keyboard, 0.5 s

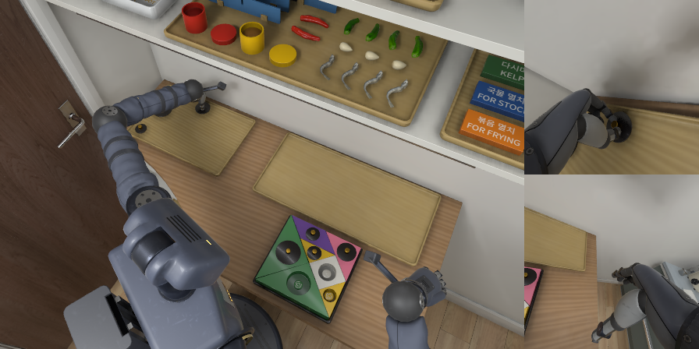R 316 966 249, 0 100 0, 84 0 55, 96, tips 15 -12 123, 21 106 124, 4 106 125, -13 107 122, -28 104 102. L -275 1191 1032, 0 100 0, 23 0 -97, 2, tips 15 -34 124, 16 -58 125, 7 -44 69, -10 -40 62, -21 -39 55. Base. Camera 2043, -3 86 51, 100 3 0

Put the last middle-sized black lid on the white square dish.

L> d8 r38 s12 e1 x2 middle 0 0 -3 ring 0 0 -3 little -1 0 -2
